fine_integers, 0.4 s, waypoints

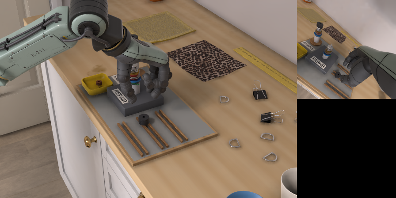R 547 -85 1002, -1 1 -100, 94 33 0, 34, tips 19 30 148, 31 83 150, 8 83 150, -13 48 80. Camera 369 -949 1582, 18 81 -56, 97 -23 -2
54659,-8522,100161,-18089,-25570,-41,3402,1947,2997,14836,3100,8338,14956,807,8282,14977,-1348,4789,8007

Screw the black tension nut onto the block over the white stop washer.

54642,-8493,95609,-18473,-25402,-49,3400,1963,2936,14832,3119,8355,14952,805,8325,14974,-1352,4789,8019
